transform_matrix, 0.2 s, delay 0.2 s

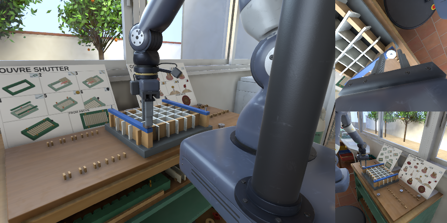R 318 193 132, 0 0 -100, -99 12 0, 37. Base. Camera -182 360 317, 87 -40 -29, -42 -91 2
matrix: -0.121 -0.993 -0.001 0.318 -0.993 0.121 0.000 0.193 0.000 0.001 -1.000 0.132; gripper: 0.037
base: 0.000 0.000 0.000

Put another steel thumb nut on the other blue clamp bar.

matrix: -0.121 -0.993 -0.001 0.318 -0.993 0.121 0.000 0.193 0.000 0.001 -1.000 0.152
